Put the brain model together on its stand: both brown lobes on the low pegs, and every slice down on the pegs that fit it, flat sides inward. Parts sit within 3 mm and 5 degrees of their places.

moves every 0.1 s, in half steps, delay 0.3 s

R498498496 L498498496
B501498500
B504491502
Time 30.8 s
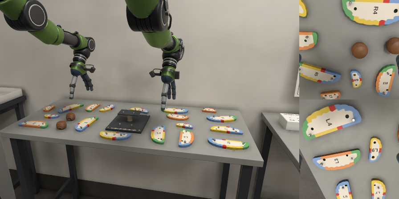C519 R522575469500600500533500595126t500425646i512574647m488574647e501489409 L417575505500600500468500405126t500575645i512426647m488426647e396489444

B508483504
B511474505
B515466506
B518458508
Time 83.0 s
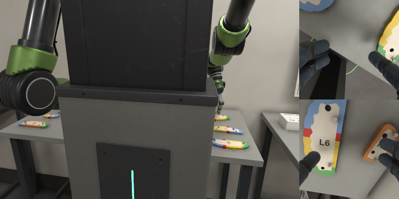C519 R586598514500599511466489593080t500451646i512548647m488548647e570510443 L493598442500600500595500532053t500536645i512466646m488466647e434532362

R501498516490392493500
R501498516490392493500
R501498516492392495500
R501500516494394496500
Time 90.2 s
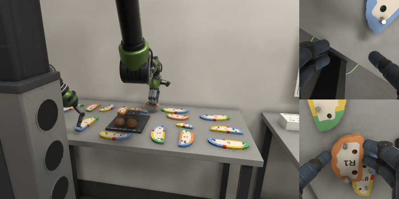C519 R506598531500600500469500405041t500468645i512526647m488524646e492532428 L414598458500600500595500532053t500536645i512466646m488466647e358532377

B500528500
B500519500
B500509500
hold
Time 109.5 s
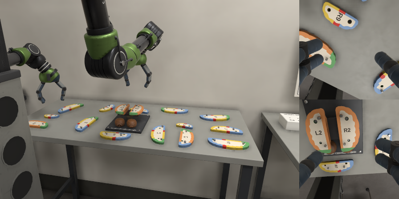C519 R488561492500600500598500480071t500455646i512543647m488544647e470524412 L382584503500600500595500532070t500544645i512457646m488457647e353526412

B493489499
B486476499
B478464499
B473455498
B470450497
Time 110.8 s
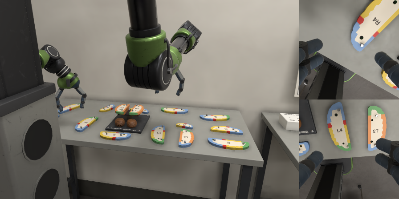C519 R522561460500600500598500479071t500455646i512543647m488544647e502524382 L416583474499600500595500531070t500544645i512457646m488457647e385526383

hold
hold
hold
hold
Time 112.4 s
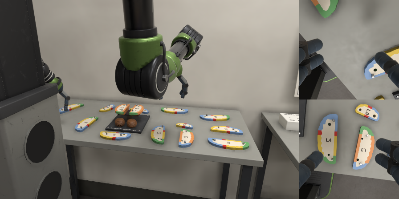C519 R525565458510595530598486511071t500455646i512544647m488544647e498525368 L392590479500600499569500572070t500544645i512457646m488457647e388526381

R517542485492408445500 L439520513502466504500
R519542485482408448500 L472510504
R521540486476408450500
R521540488472408452500
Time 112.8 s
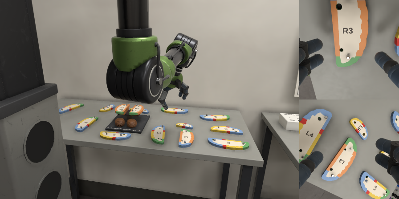C519 R527571457516587546579461547071t500455646i512544647m488544647e495526362 L369597485501600498531501595070t500544645i512457646m488457647e387526388

R521540490467408457500
R519540489461408463500
R521538490456408469500
R521538490454408476500
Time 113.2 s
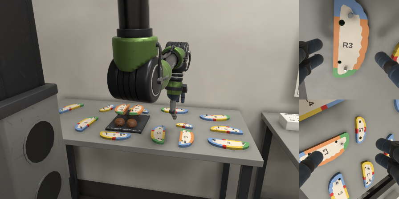C519 R531578455517587546526451583071t500455646i512544647m488544647e495526363 L363599486500600499520501598070t500544645i512457646m488457647e386526389

R521538490451406484500
R521538492451406490500
R521538492452404496500
R521538492456404501500
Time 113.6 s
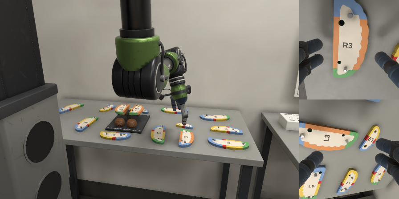C519 R534585453513593534472470591071t500455646i512544647m488544647e497525368 L363599486500600499520501598070t500544645i512457646m488457647e386526389

R521540490464400503500
R521540488474402502500
R517536487484416501500
R513528489492438501500
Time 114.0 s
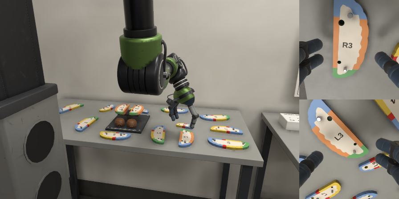C519 R537592452503599513428494569071t500455646i512544647m488544647e498525375 L363599486500600499520501598070t500544645i512457646m488457647e386526388

R507518492496464500500
hold
hold
R500500500
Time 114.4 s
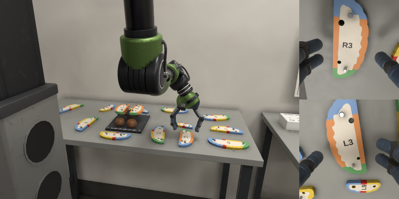C519 R540598450499600501404499528071t500455646i512544647m488544647e498525374 L363599486500600499520501598070t500544645i512457646m488457647e386526388

hold
hold
hold
hold
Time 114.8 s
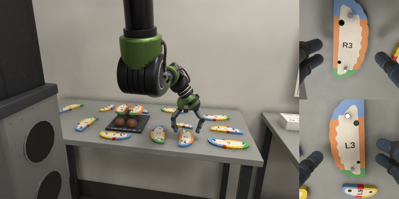C519 R540599450499600500402499521071t500455646i512544647m488544647e498525373 L363599486500600499520501598070t500544645i512457646m488457647e386526388

L502498498
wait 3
R500514498
R500528498
R500540498
R500542498t500504500i500496500m500496500
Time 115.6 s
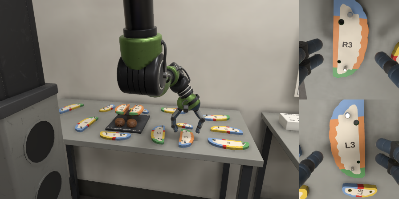C519 R541599450499600500402499521071t500455646i512544647m488544647e498525373 L364599486500600499520501598070t500544645i512457646m488457647e386526388

R500534498i500495500
R500524498t500505500i500495500m500495500
R500514496t500505500i500495500m500495500
Rt500505500i500495500m500495500
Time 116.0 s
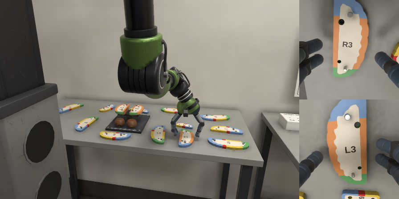C519 R541604450499600500402499521070t500456646i512543647m488543647e499525375 L364599486500600499520501598070t500544645i512457646m488457647e386526388

Rt500505500i500495500m500495500
Rt500505500i500495500m500495500
R500500498t500501500i500499500m500494500 L500500498
R500494498t500503499i500498500m500498499
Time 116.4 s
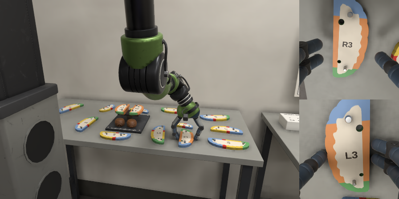C519 R541607450499600500402499521060t500461646i512538647m488538647e499525375 L364599486500600499520501598070t500544645i512457646m488457647e386526388

R498480498t500509498i500494499m500495499
R496458502502504500500t500514497i500490498m500491498
R479432510508524499500t500514497i500489498m500489498
R458414521514550497500i500489498m500488498
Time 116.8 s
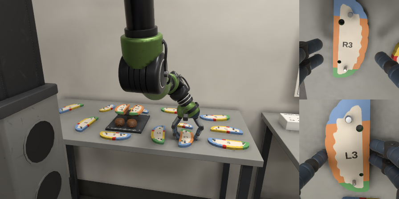C519 R541607450499600500402499521056t500462646i512535647m488534647e499525375 L364599486500600499520501598070t500544645i512457646m488457647e386526388

R441416532522572498500
R431428539530582498500t500513498
R427440540540586503500
R427446540546588508500
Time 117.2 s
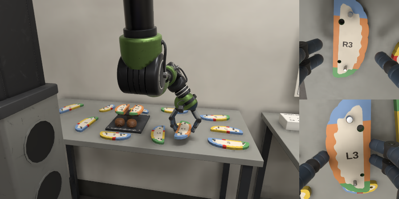C519 R537597452501600505407499535053t500464645i512534646m488534647e498525373 L364599486499600499520501598070t500544645i512457646m488457647e386526388

R427448538549586514500
R427450538548586522500
R427452538544584531500
R425456540537584539500
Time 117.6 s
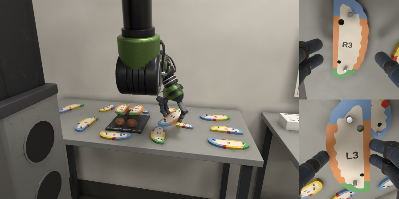C519 R526587459506597525433485572053t500464645i512534646m488534647e497525373 L364599486500600499520501598070t500544645i512457646m488457647e386526388

R424468544526584546500
R422480546516586551500
R422490548508586555500
R422496548500586556500
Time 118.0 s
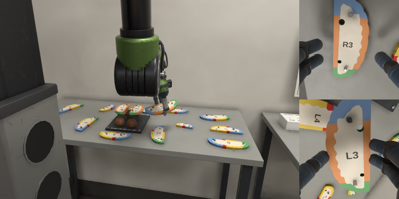C519 R514580466508589544476459588053t500464645i512534646m488534647e496525371 L364599486500600499520501598070t500544645i512457646m488457647e386526388

R422498548492584554500
R422498548482586551500
R424498548474586546500
R424498550467586540500
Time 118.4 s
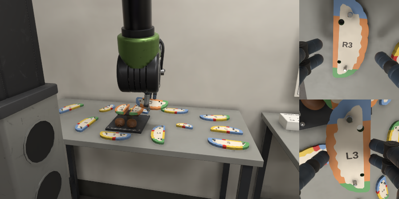C519 R501578474505589546530455584053t500464645i512534646m488534647e496525377 L364599486500600499520501598070t500544645i512457646m488457647e386526388

R426500550461586533500
R424500550460588527500
R424502548460590521500
R422504548463594515500
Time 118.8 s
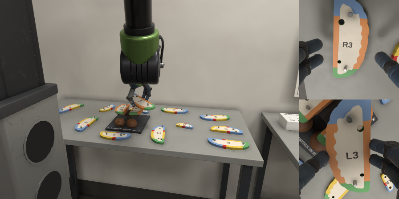C519 R489578482501595531574478563053t500464645i512534646m488534647e497522388 L364599486500600499520501598070t500544645i512457646m488457647e386526388

R422508548469596510500
R422514548477594506500
R439526537486574503500
R458534525494552502500
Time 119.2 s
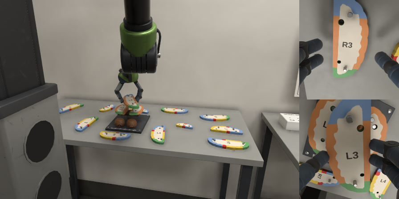C519 R477579490501600509598497522053t500464645i512534646m488534647e495518401 L364599486500600499520501598070t500544645i512457646m488457647e386526388

R479530512
hold
R500506500502504500500
hold
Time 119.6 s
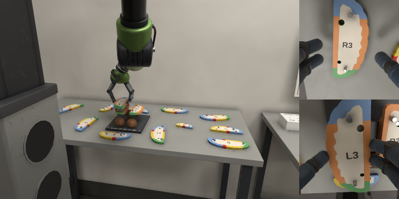C519 R467584495501600499598499483053t500464645i512534646m488534647e492514407 L364599486500600499520501598070t500544645i512457646m488457647e386526388

hold
R500498498
R502498500
R504500500
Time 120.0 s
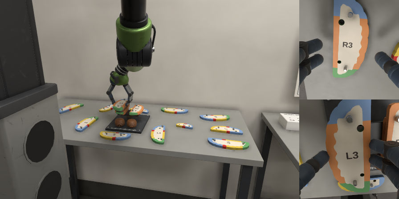C519 R467585496501600500598499479053t500464645i512534646m488534647e491514408 L364599486500600499520501598070t500544645i512457646m488457647e386526388

R504500500502500498500
R504500500
R502500500
R502504498500500500500
R500508498
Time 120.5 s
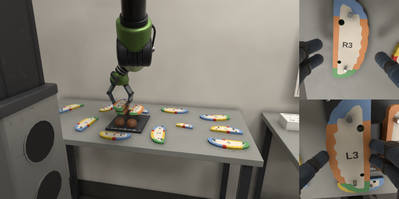C519 R467586496502600500598498479053t500464645i512534646m488534647e491514408 L364599486500600499520501598070t500544645i512457646m488457647e386526388

R500510498
R500510498
R500512498
R500510496
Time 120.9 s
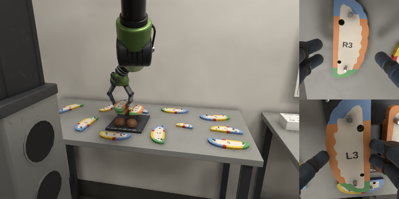C519 R467587496502600500598498479053t500464645i512534646m488534647e491514408 L364599486500600499520501598070t500544645i512457646m488457647e386526388

hold
hold
hold
hold
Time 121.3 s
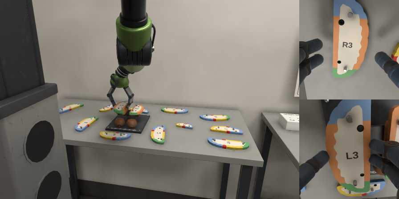C519 R467589497502600500598498479053t500464645i512534646m488534647e491514408 L364599486500600499520501598070t500544645i512457646m488457647e386526388

hold
hold
R502500496
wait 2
Rt500506499i500494499m500494499 L500512498
Rt500501500i500500501m500500501 L498528498
R502498498t500499500i500502500m500502500 L498540498
R502494498t500498500i500503500m500503500 L498540500t500495500i500504500m500504500
R502480498t500496500i500504500m500504500 L500534498i500505500m500505500
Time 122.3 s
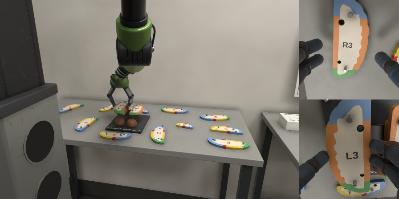C519 R467589496502600500598498479053t500464645i512534646m488534647e491514408 L364599486500600499520501598070t500544645i512457646m488457647e386526388

R506460494t500496500i500504500m500504500 L500524498t500495500i500505500m500505500
R528438474500498500500 Lt500495500i500505500m500505500
R556426450500496500500 Lt500495500i500505500m500505500
R588440423500494500500 Lt500495500i500505500m500505500
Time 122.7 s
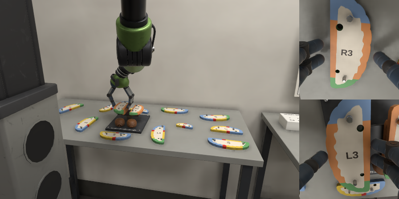C519 R468588496502600500598498479059t500461645i512537647m488537647e491514408 L363606486500600499520501598064t500541645i512459646m488460647e386526390

R612462404500492502500t500496501i500504500m500504500 Lt500500501i500505500m500505500
R625486391498492502500i500505500m500505500 L502498496t500497500i500502500m500502500
R629506390498490500500i500504500 L502494498t500491499i500505499m500505499
R625528391498490500500 L502478498t500485497i500508498m500508498
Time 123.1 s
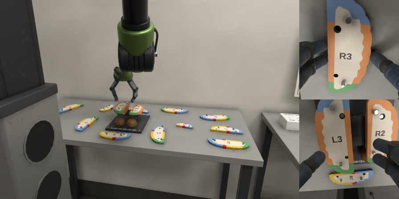C519 R474578491502600501598498481064t500459645i512540647m488540647e494518400 L363607486500600499520501598056t500537645i512464646m488464647e386526391

R618552397498490500500 L508458501500502500500i500509498m500510498
R601584410498492500500 L540440501500514500500t500486497i500511498m500511498
R584610424 L582432502500530500500m500512498
R558606446498496498500 L628440504500546500500
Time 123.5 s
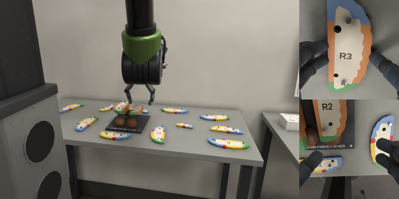C519 R494578474501600501599499486072t500455646i512544647m488544647e498523385 L363606486500600499520501598054t500535645i512465646m488465647e386526390

R537582467 L658452506500558500500
R518548481500498498500 L678464506498564500500
R507524490 L684466506498566498500
R502508496 L682452506498566498500
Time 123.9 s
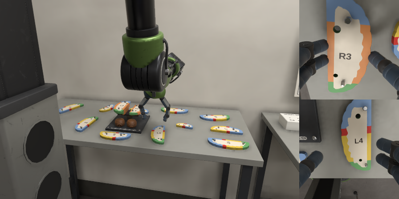C519 R508590462501600500599499489073t500455646i512544647m488545647e500524378 L371598486499600499529501596053t500535645i512465646m488465647e387526387

L676434506500564498500
L672418505500562498500
L670412503500562496500
L670412505500562496500
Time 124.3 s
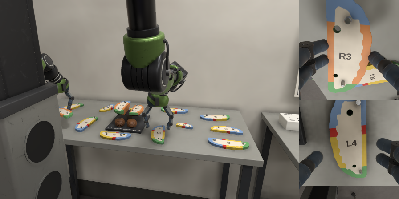C519 R511599459501600500600499490073t500455646i512544647m488545647e500524378 L402591488498600499563502577053t500535645i512465646m488465647e387526389

L674422506498564498500
L678448506498564498500
L684474506498566498500
L688496507500568498500
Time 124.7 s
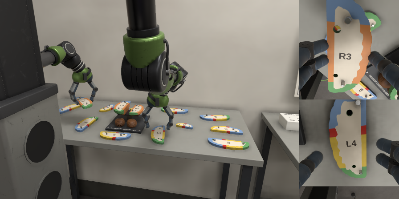C519 R511599459502600500600498490073t500455646i512544647m488545647e500524378 L429578489498600500586502552053t500535645i512465646m488465647e390525397

L690512507500568498500
L682532506500566498500
L666552505500560498500
L620562501500544498500
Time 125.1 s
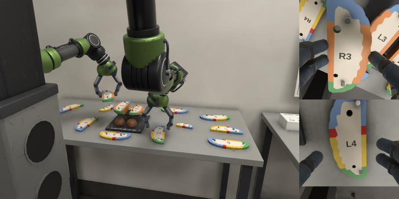C519 R511599459502600500600498490073t500455646i512544647m488545647e500524378 L457573490498600500598502518053t500535645i512465646m488465647e400521411

L570560499500526498500
L528542498
hold
hold
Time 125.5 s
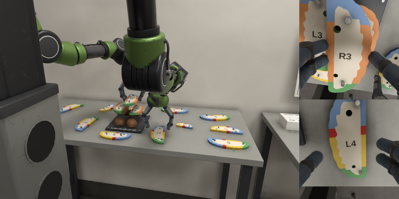C519 R511599459501600500600498490073t500455646i512544647m488545647e500524378 L484580491497600500599503485053t500535645i512465646m488465647e416512425

L498500500500500498500
hold
hold
hold
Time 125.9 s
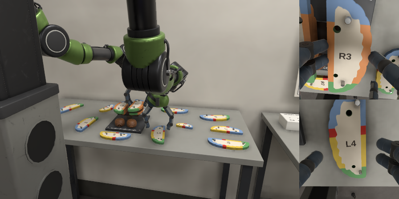C519 R511599459501600500600499490073t500455646i512544647m488545647e500524378 L488585491498600500598502480053t500535645i512465646m488465647e420509428

hold
R496498500
hold
hold
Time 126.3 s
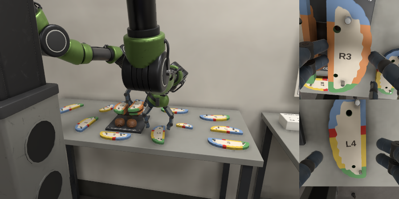C519 R511599459501600500600499490073t500455646i512544647m488545647e500524378 L488585492499600500598501480053t500535645i512465646m488465647e420509428

hold
hold
L498498500
L500498502
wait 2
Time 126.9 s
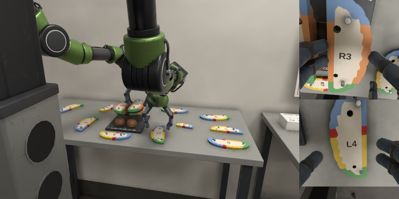C519 R511599460501600500600499490073t500455646i512544647m488545647e500524378 L488585491499600500598501480053t500535645i512465646m488465647e420509428

R498498498 L498500500
L498506498
L498510498
L498512498
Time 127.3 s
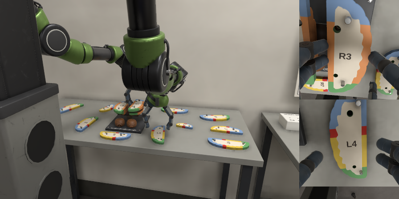C519 R511599460501600500600499490073t500455646i512544647m488545647e500524378 L488585492499600500598501480053t500535645i512465646m488465647e420509429

L498510498
L498512498
L498510498
hold
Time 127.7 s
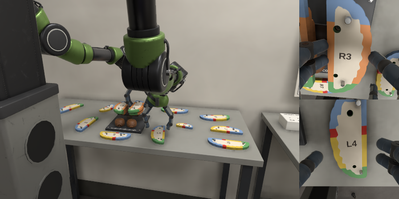C519 R511599460501600500600499490073t500455646i512544647m488545647e500524378 L488587492499600500598501480053t500535645i512465646m488465647e420508429

hold
hold
Lt500490498i500509499m500509499
Lt500497500i500503500m500503500
Lt500501500i500499500m500499500
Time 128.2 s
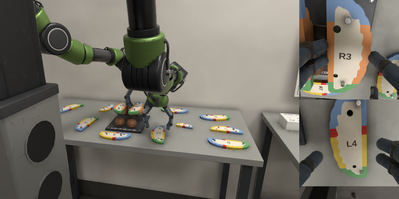C519 R511599459501600500600499490073t500455646i512544647m488545647e500524378 L488589492499600500598501480053t500535645i512465646m488465647e421508430

Lt500502500i500498500m500498500
Lt500503500i500497500m500497500
L498498498t500504500i500496500m500496500
Li500497500
Lt500503500
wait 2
R498500498 L498492498
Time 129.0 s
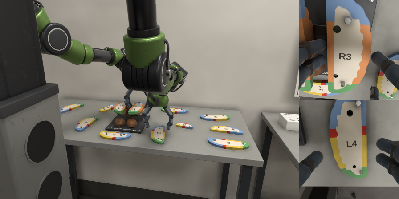C519 R511599460501600500600499490073t500455646i512544647m488545647e500524378 L488589492499600500598501480063t500540645i512460646m488460647e421508430

R498512500 L498478498
R498528500 L494458498500504500500
R498538500 L480440498500526498500
R498540498t500503500i500496500m500496500 L462432499500550498500
R498532500t500504500i500495500 L444444500504574498500
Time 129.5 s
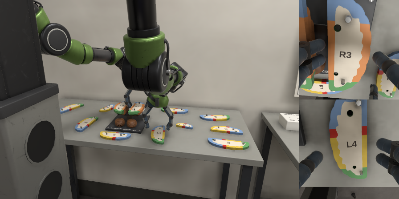C519 R511600460501600500600499490073t500455646i512544647m488545647e500524378 L488587492499600500598501480064t500541645i512460646m488460647e421508429

R498524498i500495500m500496500 L432464499508588497500t500504500i500496500m500496500
Rt500504500i500495500m500495500 L426482498515596493500
R498506498t500505500i500495500m500495500 L426490496523598492500i500496500
Ri500495500m500495500 L426494494531596490500
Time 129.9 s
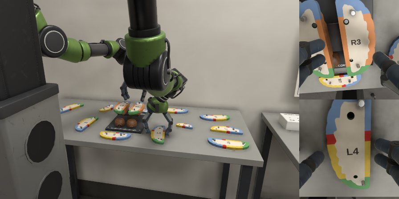C519 R511606460501600500600499490067t500458646i512541647m488542647e501524380 L483578492500600502589501454065t500541645i512460646m488460647e418510429

Rt500505500i500495500m500495500 L428496492539594491500
R498500498t500505500i500495500m500495500 L428498492544592495500
R500494498t500501500i500499500m500499500 L428498494548590500500
R500480498t500506499i500496499m500496499 L428498494548590508500
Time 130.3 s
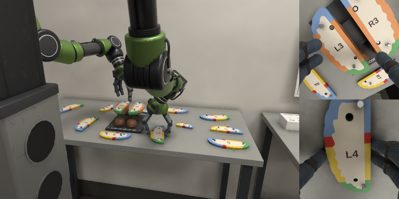C519 R511607460501600500600499490059t500461646i512536647m488537647e501524380 L471576492509599514554507416072t500545645i512456646m488456647e412513427

R498456500t500511497i500492498m500492498 L428498494547588516500
R487412507t500515497i500489498m500489498 L428498494542588523500
R475374518500502500500 L426500494538588533500
R455358535500504500500i500488498m500488498 L426500496533590539500
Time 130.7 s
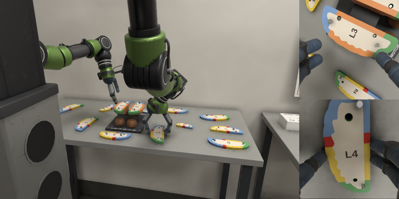C519 R511606460501600500600499490057t500462646i512535647m488535647e501524380 L460576492521593532508531405072t500545645i512456646m488456647e405519417

R436366551 L426502498529588544500
R410406571500506500500 L428508498522588548500
R387446591500508500500 L430514501514588551500
R372478602500510502500 L430522501502588552500
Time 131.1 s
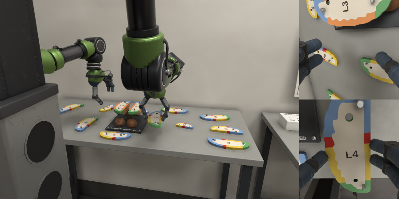C519 R507588463501600500599499489055t500463645i512535646m488535647e500524378 L449576492524588540457547422072t500545645i512456646m488456647e400522409

R363490610500510502500 L432528503490586553500
R363498610500510502500 L434532503480586551500
R367504606502510500500 L436532503470586546500
R395516582 L438530501463586541500
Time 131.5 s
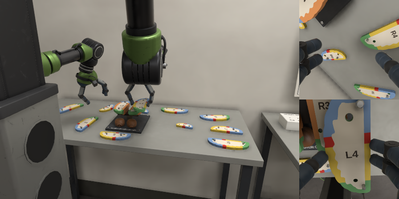C519 R489579478502600499599498485055t500463645i512535646m488535647e498522387 L437578492519592536416534457072t500545645i512456646m488456647e398523405

R428526555 L440530501459584535500
R462524527502502502500 L450524500468570526500
L462516499479552514500
L478510496489532507500
